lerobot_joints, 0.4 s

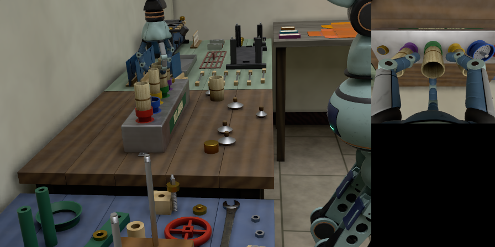R joints 4 41 69 1 63 -64, 605 -38 980, 0 0 -100, 50 87 0, 61, tips 0 -38 146, 33 19 146, -34 19 146. Torso joints 288. Base. Camera 252 1434 1352, 17 -92 -35, -98 -16 -6
{"j1.pos": 3.7, "j2.pos": 40.9, "j3.pos": 69.4, "j4.pos": 0.7, "j5.pos": 62.6, "j6.pos": -64.3, "grip.pos": 43, "thumb_x.pos": 0.0, "thumb_y.pos": -38.4, "thumb_z.pos": 146.2, "index_x.pos": 33.0, "index_y.pos": 18.7, "index_z.pos": 146.2, "middle_x.pos": -33.7, "middle_y.pos": 19.0, "middle_z.pos": 146.4, "t1.pos": 287.7, "forward.pos": 0.0, "left.pos": 0.0, "turn_left.pos": 0.0}

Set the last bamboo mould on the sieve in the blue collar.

{"j1.pos": 4.1, "j2.pos": 38.4, "j3.pos": 68.3, "j4.pos": 0.7, "j5.pos": 66.1, "j6.pos": -64.7, "grip.pos": 44, "thumb_x.pos": 0.0, "thumb_y.pos": -38.7, "thumb_z.pos": 146.7, "index_x.pos": 33.4, "index_y.pos": 19.1, "index_z.pos": 146.7, "middle_x.pos": -34.2, "middle_y.pos": 18.9, "middle_z.pos": 147.0, "t1.pos": 287.8, "forward.pos": 0.0, "left.pos": 0.0, "turn_left.pos": 0.0}
